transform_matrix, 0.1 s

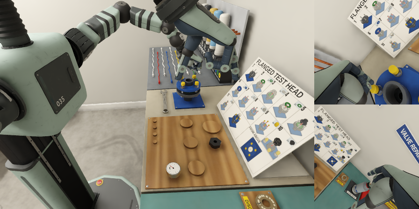R 508 -103 427, -1 0 -100, 100 1 -1, 61, tips 13 -11 103, 13 89 104, 5 37 62, -9 34 56. L 533 465 154, 1 0 -100, -98 -19 -1, 0, tips 17 -37 68, 15 -39 104, 5 -37 63, -8 -34 55. Base. Camera 464 -390 573, -14 79 -59, 99 13 -6
right matrix: -0.006 1.000 -0.007 0.508 1.000 0.006 -0.004 -0.103 -0.004 -0.007 -1.000 0.427; gripper: 0.061; thumb: 0.013 -0.011 0.103; index: 0.013 0.089 0.104; middle: 0.005 0.037 0.062; ring: -0.009 0.034 0.056
left matrix: 0.192 -0.981 0.006 0.533 -0.981 -0.192 -0.002 0.465 0.003 -0.006 -1.000 0.154; gripper: 0.000; thumb: 0.017 -0.037 0.068; index: 0.015 -0.039 0.104; middle: 0.005 -0.037 0.063; ring: -0.008 -0.034 0.055
base: 0.000 0.000 0.000

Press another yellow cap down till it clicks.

right matrix: -0.005 1.000 -0.008 0.508 1.000 0.005 -0.003 -0.104 -0.003 -0.008 -1.000 0.427; index: 0.013 0.088 0.104; ring: -0.008 0.034 0.056
left matrix: 0.140 -0.990 0.005 0.532 -0.990 -0.140 -0.003 0.479 0.004 -0.004 -1.000 0.153; thumb: 0.018 -0.037 0.068; index: 0.015 -0.040 0.104; middle: 0.005 -0.037 0.062; ring: -0.009 -0.034 0.056
